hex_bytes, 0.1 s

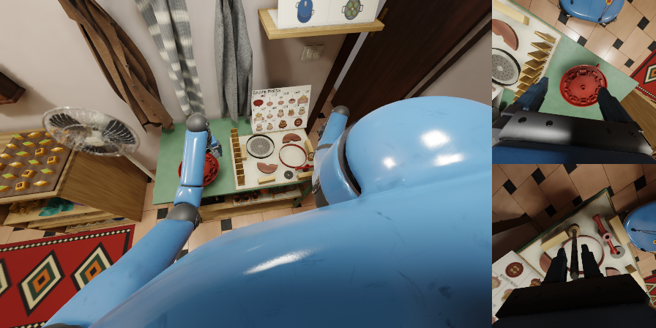R 442 783 585, 0 100 1, -24 1 -97, 29. L -170 662 405, 0 100 0, -88 0 -47, 94. Base. Head -28 61. Camera 979, 0 87 49, 100 0 0

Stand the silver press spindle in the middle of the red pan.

800800800800800800B01800800800800800800000800800800800800
